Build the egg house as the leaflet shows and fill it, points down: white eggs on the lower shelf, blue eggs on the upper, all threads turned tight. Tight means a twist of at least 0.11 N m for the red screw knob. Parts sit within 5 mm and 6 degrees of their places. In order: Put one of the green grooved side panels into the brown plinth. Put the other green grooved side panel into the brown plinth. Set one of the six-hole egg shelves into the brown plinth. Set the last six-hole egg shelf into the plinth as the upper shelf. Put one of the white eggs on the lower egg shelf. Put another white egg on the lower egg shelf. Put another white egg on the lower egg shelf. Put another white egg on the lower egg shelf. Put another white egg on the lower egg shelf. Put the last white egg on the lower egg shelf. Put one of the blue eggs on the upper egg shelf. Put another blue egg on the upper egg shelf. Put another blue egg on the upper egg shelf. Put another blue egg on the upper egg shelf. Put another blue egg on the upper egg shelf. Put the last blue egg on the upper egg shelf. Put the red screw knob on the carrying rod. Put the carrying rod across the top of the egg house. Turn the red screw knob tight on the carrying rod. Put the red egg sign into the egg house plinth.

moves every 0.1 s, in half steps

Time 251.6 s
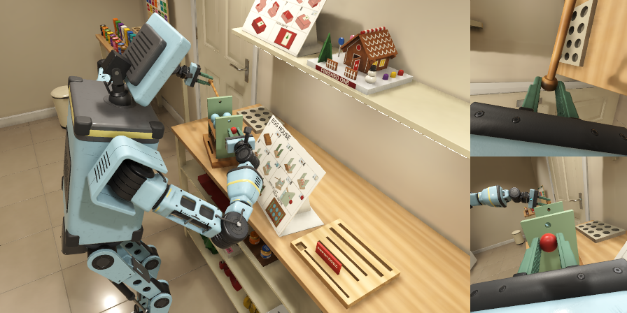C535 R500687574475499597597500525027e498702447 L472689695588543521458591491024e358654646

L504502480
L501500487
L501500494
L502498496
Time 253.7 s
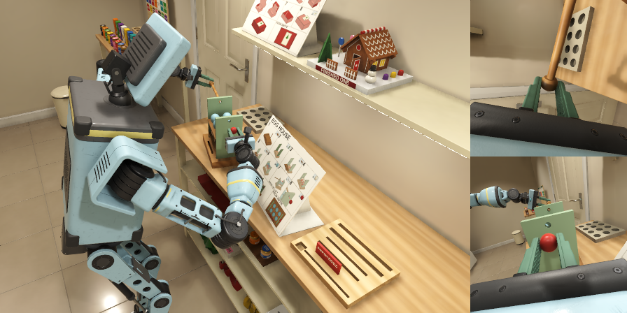C535 R500687574475499597597500525027e498702447 L473689690588542521459591491024e357654645

L506500466
L512498448
L515498435498502499500
L517500427
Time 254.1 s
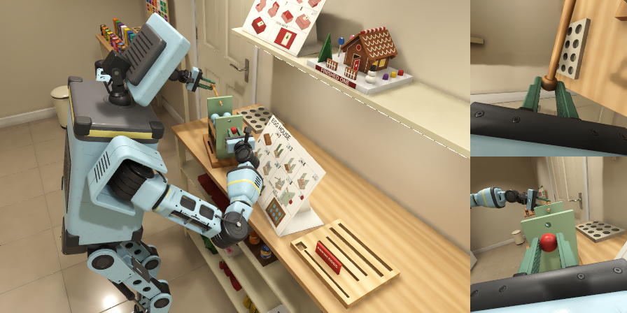C535 R500687574475499597597500525027e498702447 L475688682588542521459591491024e355655645

L517502427
L516500428
L516498428
L516500428
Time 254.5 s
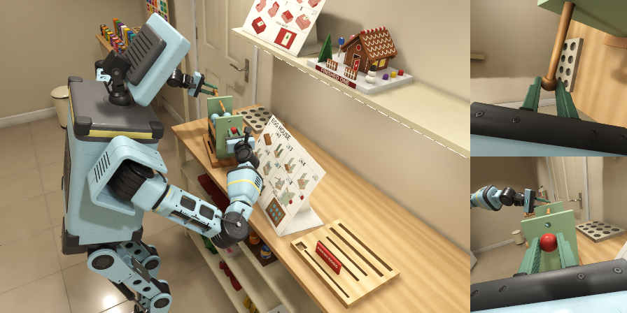C535 R500687574475499597597500525027e498702447 L480688664588542521459591491024e355655645

L517502431
L512500446
L509500465
L503502484499502502500
